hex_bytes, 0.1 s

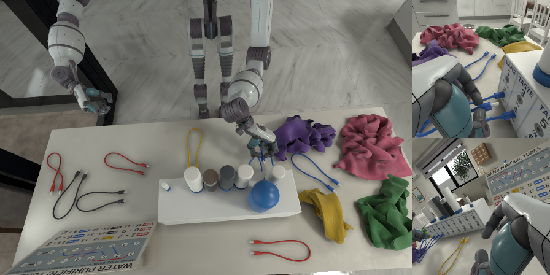R -464 788 546, 90 43 -4, 4 -17 -98, 12, tips 24 36 133, 26 81 135, 9 55 93. L 198 886 322, 3 84 -54, -100 -1 -7, 0, tips 24 -43 133, 27 -70 136, 9 -56 78. Base. Camera 970, -5 90 43, 100 5 0

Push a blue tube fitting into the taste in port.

800800800800800800E5C80080080080080080080080080086580B83F80D7E17DCFFF800800800800800800800800800800800800
